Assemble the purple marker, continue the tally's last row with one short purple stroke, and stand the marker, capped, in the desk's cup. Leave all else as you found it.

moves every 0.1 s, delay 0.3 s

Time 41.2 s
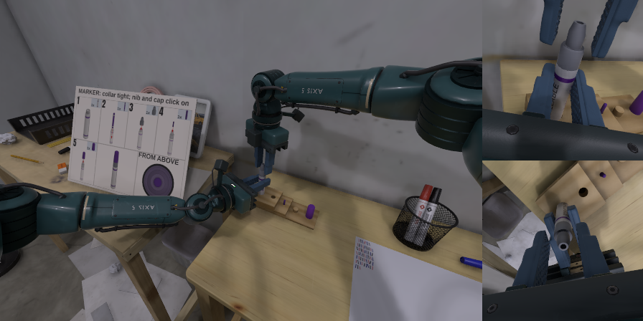C533 R516582362501600500557500418029e566519307 L518591364577510563563499423018e412559300

R510495494500465500500
R513498493500460500500
R515500492500455500500
R515501491500452500500
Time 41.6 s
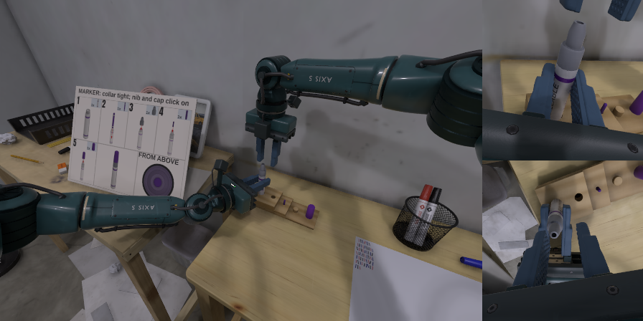C533 R519576360501600500585499447029e569517306 L518591364577510563563499423018e412559300

R515502491499452500500
R514505492499455500500e517503496
R513511493499459500500e516504496
R511520493500464500500
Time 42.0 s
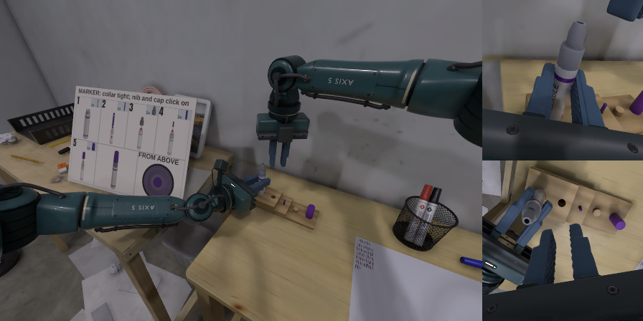C533 R525576357501600500599499514016e577518305 L518591364577510563563499423018e412559300

R509530495500470501500
R507533496499475501500
R506531497499479500500
R504525498500485500500
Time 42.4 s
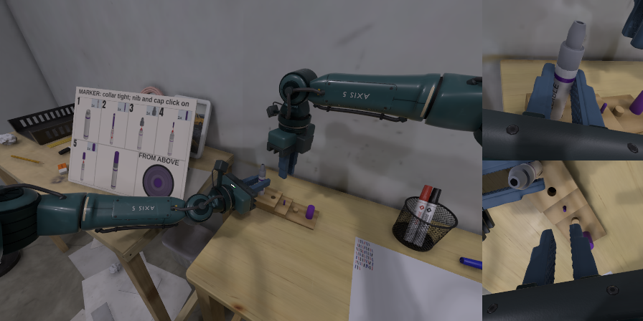C533 R530583354501600500574500567016e584521304 L518591364577510563563499423018e412560300

R502517499500491500500
R501509499500495500500
hold
hold
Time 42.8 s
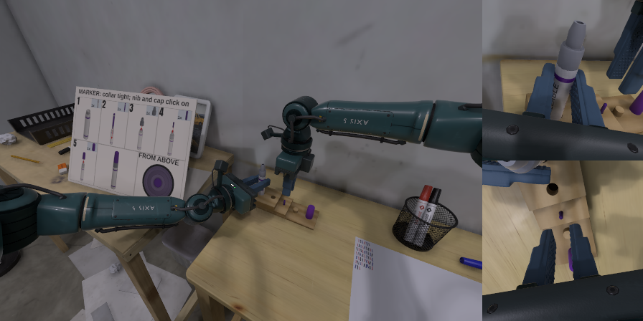C533 R532595352500600499552501585016e588528304 L518591364577510563563499423018e412560300

hold
R500503500
R500508501
R499513501
R499515500501501501500
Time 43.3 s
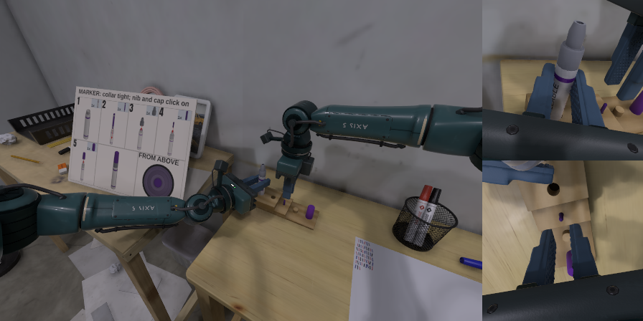C533 R533597352500600499550501587016e588529304 L518591364577510563563499423018e412560300

R499514500
R500510500
hold
R500502500
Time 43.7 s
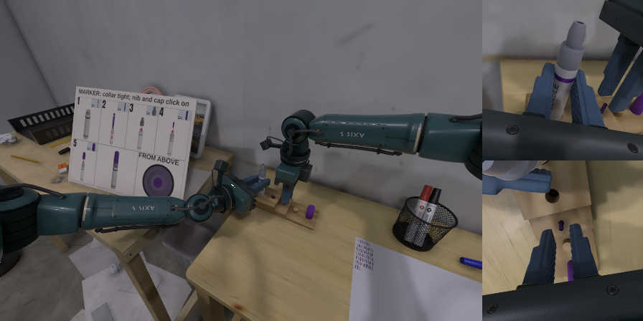C533 R532603352500600500551500586016e588532305 L518591364577510563563499423018e412560300

R500500500500500500483
R500500500
hold
hold
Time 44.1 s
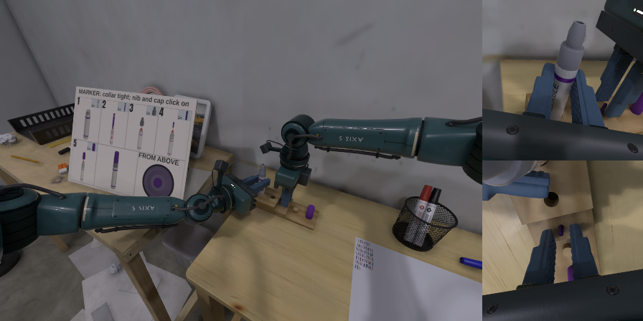C533 R532605352500600500551500586016e588533305 L518591364577510563563499423018e412560300

hold
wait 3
R500493500
R500483500
R500469500
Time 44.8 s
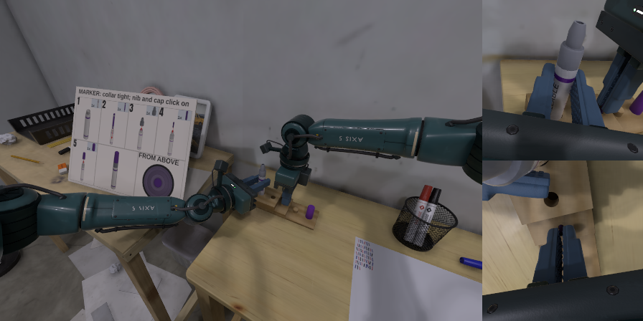C533 R532605352500600500551500586003e588533305 L518591364577510563563499423018e412560300

R500458500
R500451500e498475495
R498450500
R490457505
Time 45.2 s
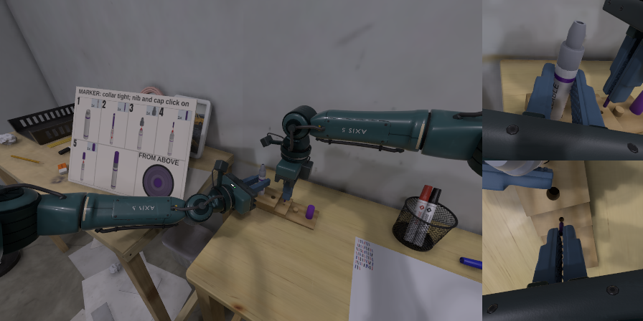C533 R532597352500600500551500586003e589530304 L518591364577510563563499423018e412560300

R481467511
R473482516
R471495519
R476501516500499499500
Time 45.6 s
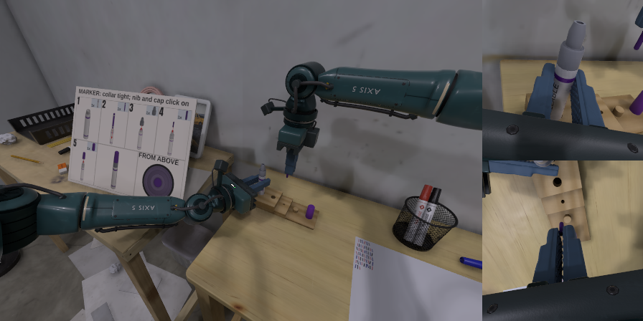C533 R531576353499600500551500586003e586520303 L518591364577510563563499423018e412559300

R483501510
R491501505
hold
hold
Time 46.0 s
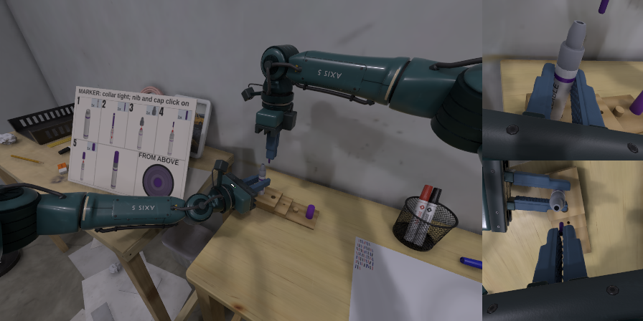C533 R519572361501600499550501586003e571519307 L518591364577510563563499423018e412559300

hold
R500501500501500501500
R499503499
R499504499501500501500
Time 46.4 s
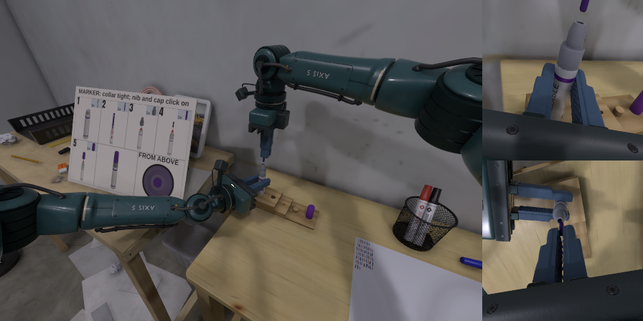C533 R517572362501600500550500587003e568520307 L518591364577510563563499423018e412559300

R500505499
R500506500
R500507500501500500500
R500508500
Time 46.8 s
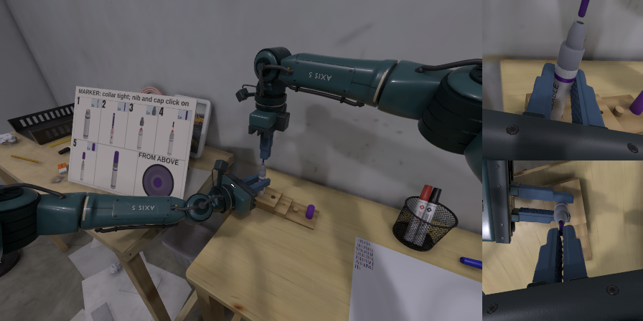C533 R516573362499600501550500587003e569520307 L518591364577510563563499423018e412559300

R501508500
R500505500
hold
hold
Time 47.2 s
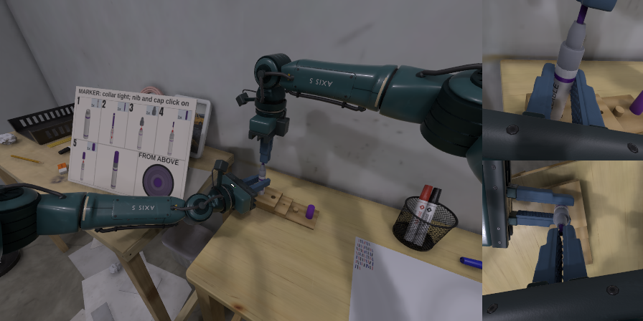C533 R517576361499600502550499587003e570521307 L518591364577510563563499423018e412559300

R500500500500500500510
R500500500500500500508
hold
hold
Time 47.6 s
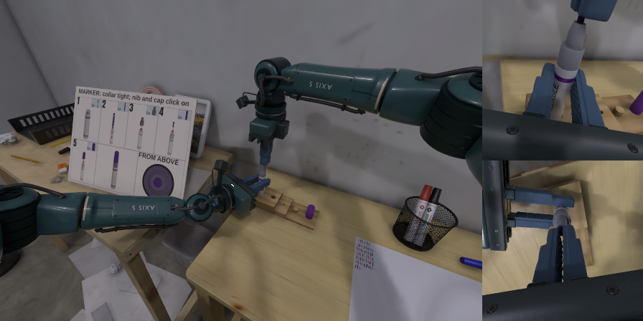C533 R517577361499600502550499587003e570522308 L518591364577510563563499423018e412559300

hold
R500497500
R500494500
R500493500
R500494501500500500488
R499496502
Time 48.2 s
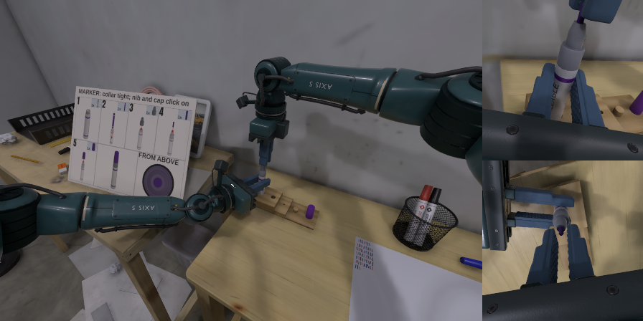C533 R517577361499600502550499587011e570522307 L518591364577510563563499423018e412559300

R498498503
R498500503
R498500503
R499500502
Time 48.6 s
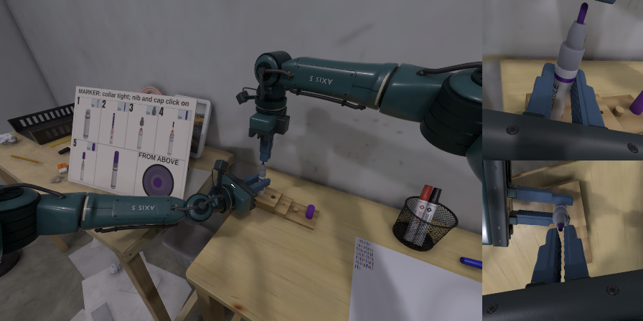C533 R516574362499600502550499587001e569521307 L518591364577510563563499423018e412559300

hold
R500503500
R500505500
R500506500
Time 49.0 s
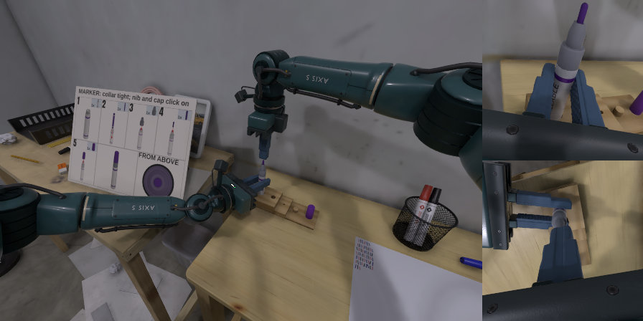C533 R516574363499600502550499587000e568521308 L518591364577510563563499423018e412559300

R500506500
R501508500
R501510500
hold
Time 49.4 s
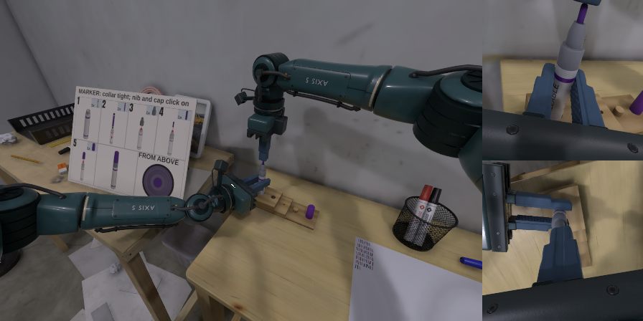C533 R516575363499600502550499587000e568521308 L518591364577510563563499423018e412559300

R500510500
hold
hold
R501503500
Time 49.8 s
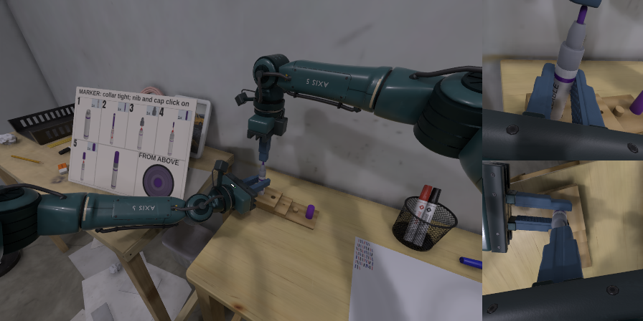C533 R516576363499600502550498587000e568522308 L518591364577510563563499423018e412560300

R503496499499500500532
R515491491
R529489482
R538493477
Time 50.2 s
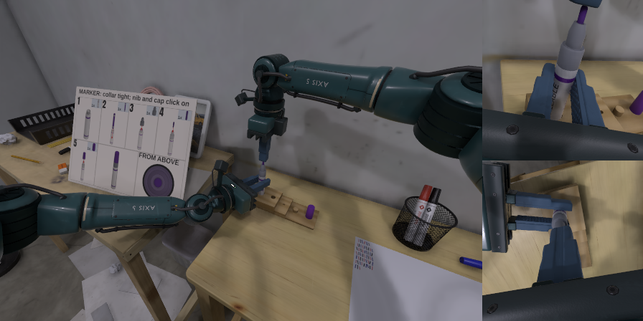C533 R516576363499600502550499587000e568522308 L518591364577510563563499423018e412559300

R542499474e547493481
R542504474
R539510476499500499500
R529522482
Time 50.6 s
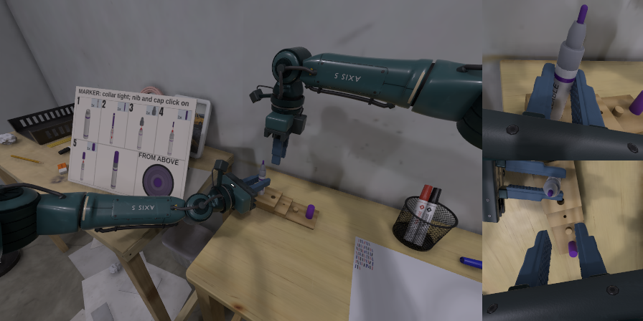C533 R527572356499600502550499587031e582519304 L518591364577510563563499423018e412559300

R518534489
R511540494498501499500
R507538496
R504529498499500500500
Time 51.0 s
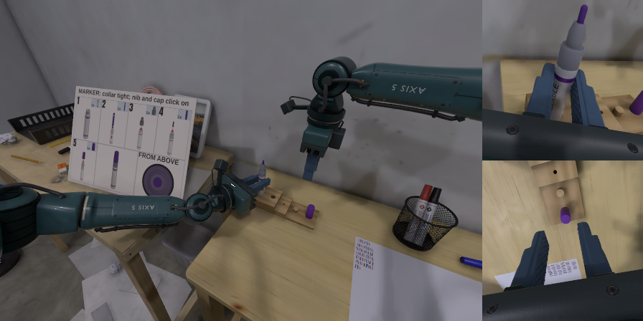C533 R543577346499600502550499587032e599520296 L518591364577510563563499423018e412559300

R502519499
R501509499
hold
R500500500
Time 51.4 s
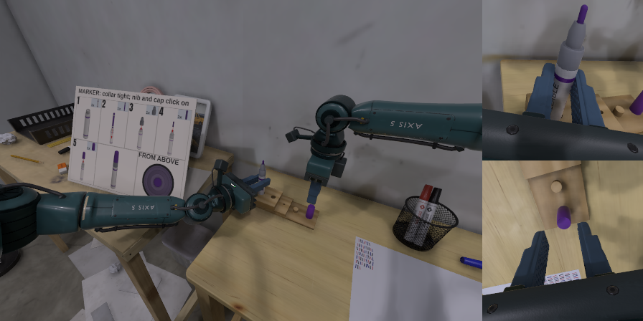C533 R546593344500600500551500586032e603527295 L518591364577510563563499423018e412559300

hold
R500501500
R500506500
R500511501
R500515501
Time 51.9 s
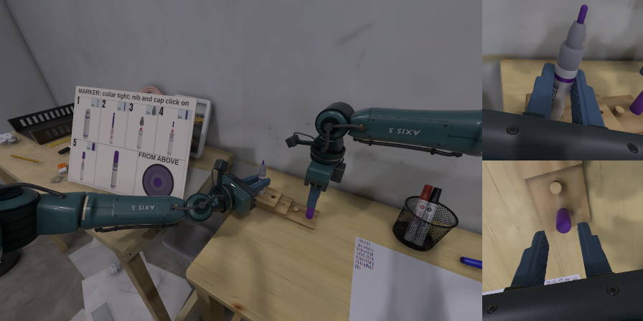C533 R547595344500600500550500586032e603528296 L518591364577510563563499423018e412559300

R500518501
R500517501e497503503
R500513500e498502502
R500506500
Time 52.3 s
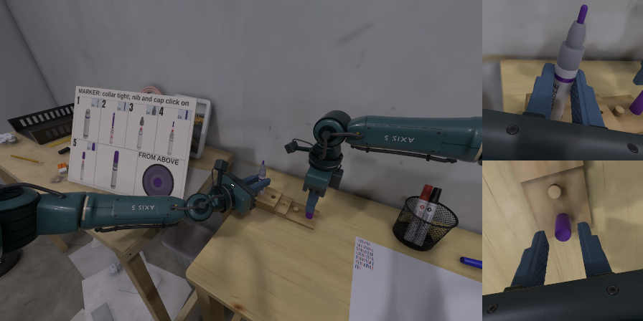C533 R547600344500600500550500586032e603530296 L518591364577510563563499423018e412559300

hold
hold
R500500500500500499480
hold
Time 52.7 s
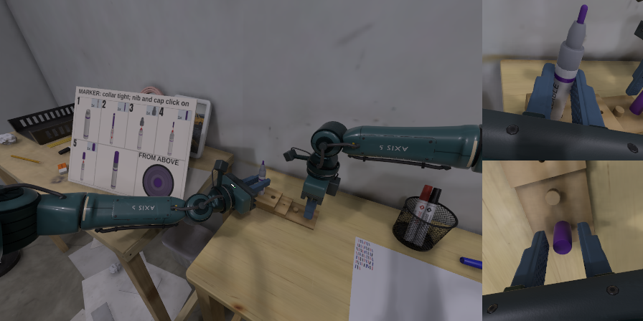C533 R547605344500600500550501586032e602532297 L518591364577510563563499423018e412559300

hold
hold
hold
R500500500500500500493
R500500500500500500504
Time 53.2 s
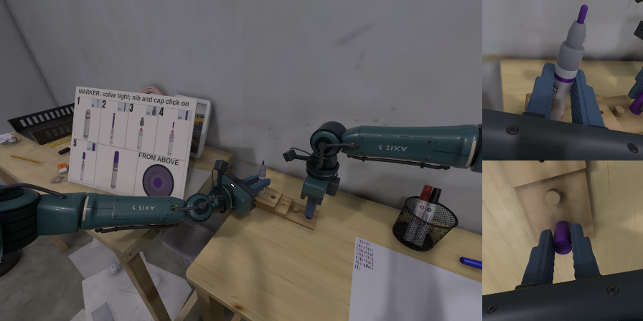C533 R547605344501600500550500586018e602532297 L518591364577510563563499423018e412559300

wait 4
R500496500 L500496500
R500492500 L500492500
R500487500 L500486500
R500484500 L500482500e499482503
R501483499 L501481499499501499500e500482503
R502484499 L502483498496501498500
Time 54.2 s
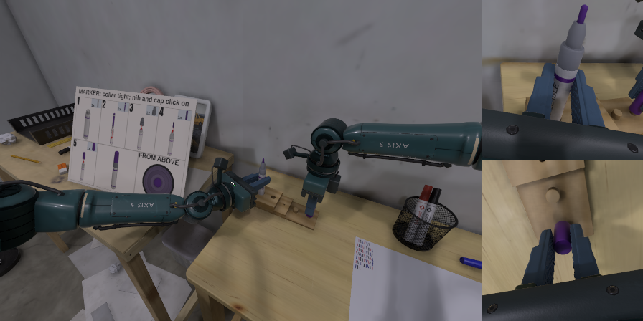C533 R547603344501600500550500586018e602531297 L518589364577510563563499423018e411558300

R504487499499501499500 L506489494491500495500
R506491498 L509495491487499493500
R509493498499502498500 L513500487482499490500
R512493498499503497500 L516502484477499488500
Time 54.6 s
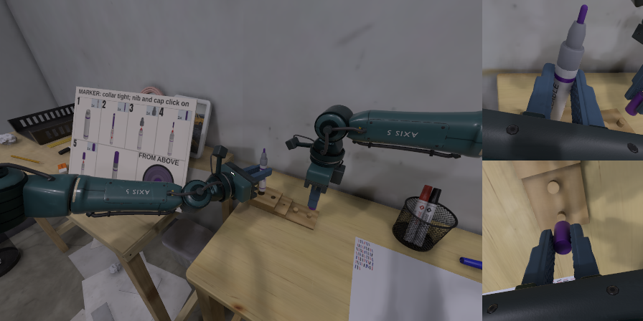C533 R547596344501600500550500586018e603528296 L519581363578511562563494422018e411551301

R514493497499504497500 L518504481473499486500
R515492496499504497500 L521503478470499484500
R516491496499504496500 L525505475466498484500
R517491497499504496500 L527506473464497484500
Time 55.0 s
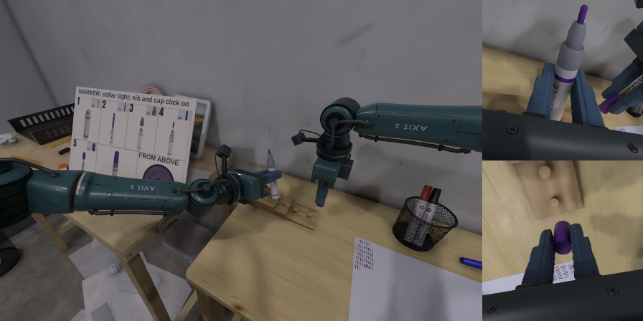C533 R552592343504600498554500584018e604526294 L525581357579517559560461431018e413549302

R518491496499504496500 L529506471462497484500
R519491496499504496500 L531507468459497485500
R519491496499504496500 L534507467458496487500
R519492496498505495500 L536508466457496489500
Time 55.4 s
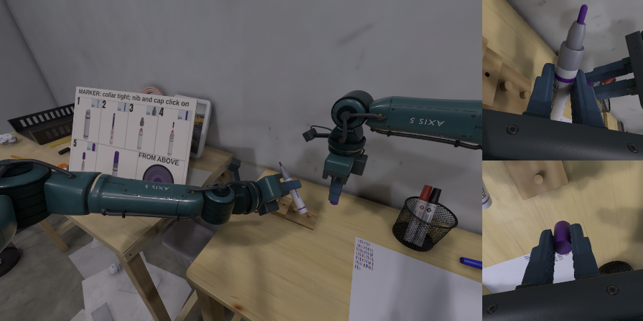C533 R559589341509599496559498581018e607525292 L536584345582526551546418466018e418551304

R519492496499505495500 L537508465458496491500
R518492496499504496500 L537509464459496493500e533499505
R517493495499504496500e504494493 L536509465460495495500e534498503
R516494496499504496500 L534508467462495497500
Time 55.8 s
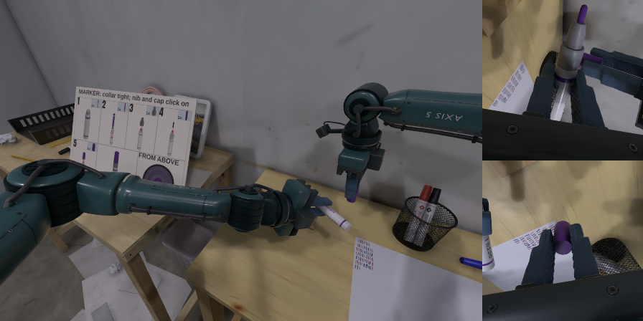C533 R568585340516599493564495577018e609523289 L552587331586537535529408528018e429552307

R514494497499503497500 L532507469466496499500
R513496497500503497500 L529507472470496501500
R511496498500503497500 L524506476475496502500
R509497498500502498500 L519505481480497502500
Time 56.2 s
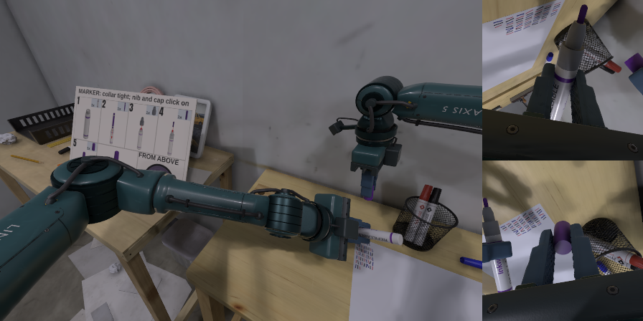C533 R575581338521597491568492573018e612521286 L568590315587547516519439577018e444552308

R506498499500501498500 L513503487486498501500
R504499499 L509502492491498501500
L504501496
L501500499499500500500
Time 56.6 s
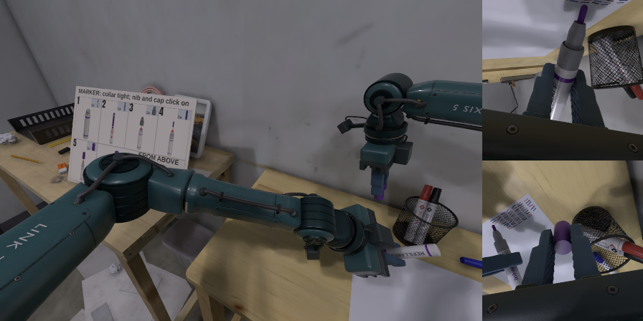C533 R580580337524597491570489570018e613521284 L578593306585552503515471594018e456550307

hold
hold
L499503501
L498506501
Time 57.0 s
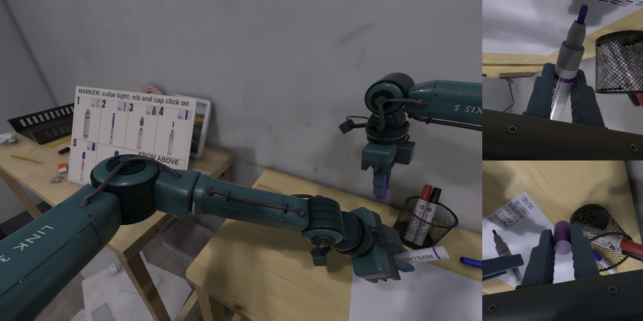C533 R580580337525596490570489570018e614521284 L580593304585553500514476596018e459550307

L497508501
L498507501
hold
hold
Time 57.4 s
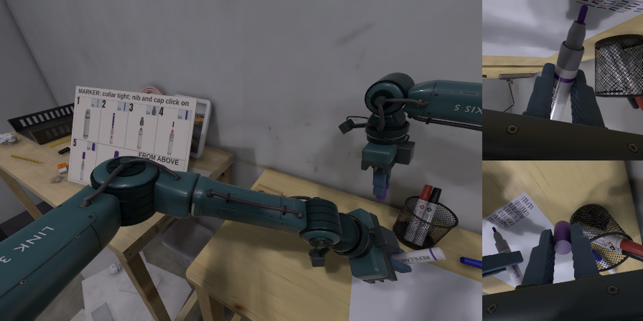C533 R580580337525596490570489570018e614521284 L579595304585553500514476596018e459551307

hold
hold
L499501499
hold
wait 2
